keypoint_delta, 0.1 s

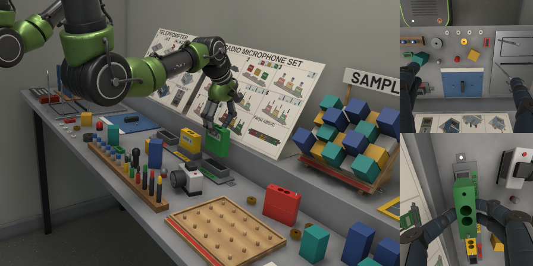R 82 354 971, -3 100 -2, -81 -3 -59, 20, tips 0 -19 144, 12 18 146, -12 18 146. L -404 228 1261, 0 100 0, -52 0 86, 126, tips 0 75 145, 12 -74 147, -12 -74 147. Base. Camera 501, 3 36 93, 100 -8 0

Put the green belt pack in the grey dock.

R504529496489499492513500509t500518492i500486494m500486494 L500500500
